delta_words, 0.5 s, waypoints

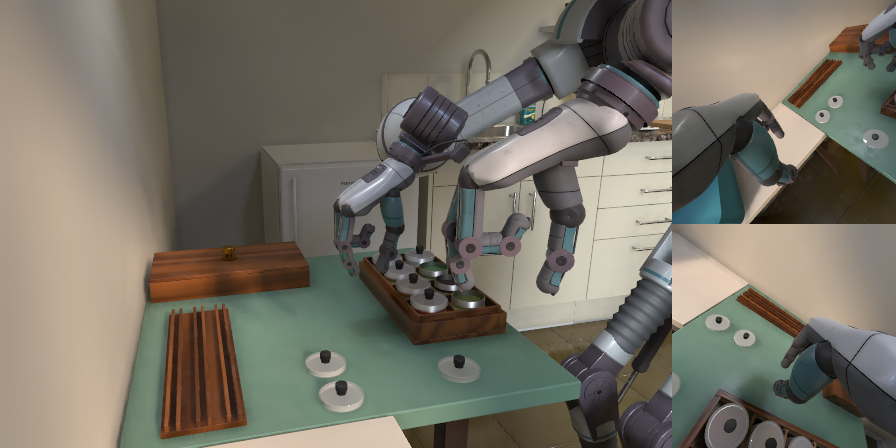R 48 304 830, 0 100 0, -97 0 -25, 13, tips 21 34 153, 23 82 155, 8 54 93. L 162 191 492, 0 100 0, 99 0 -10, 36, tips 21 -19 153, 21 -97 155, 9 -55 92. Base. Camera 1196, 0 28 96, 100 1 0

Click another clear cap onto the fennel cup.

R left 57 down 9 near 105 tipleft 1 open 1t500500500i500500500m500500500 L down 1 tipaway 0 close 1t500500500i500500500m500500500 B500500500
